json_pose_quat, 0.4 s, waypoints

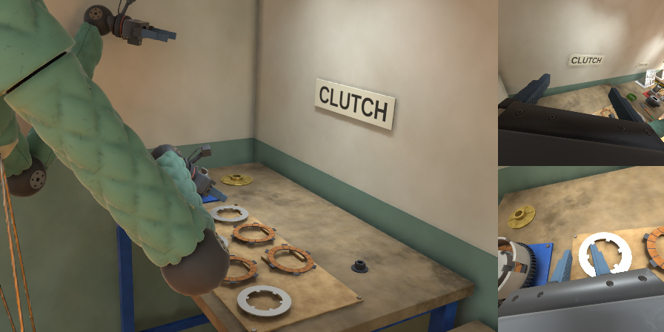R 731 96 880, 79 -1 -62, -1 -100 0, 35. L 720 351 1298, 74 -65 -18, -66 -75 2, 110. Camera -54 -1024 1416, 59 74 -31, 79 -61 4
{"right": {"position": [0.731, 0.096, 0.880], "rotation": [0.002, 0.899, -0.003, 0.439], "gripper": 0.035}, "left": {"position": [0.720, 0.351, 1.298], "rotation": [0.233, 0.722, -0.264, 0.596], "gripper": 0.110}}

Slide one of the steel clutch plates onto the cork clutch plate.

{"right": {"position": [0.738, 0.095, 0.848], "rotation": [0.004, 0.899, -0.007, 0.438]}}
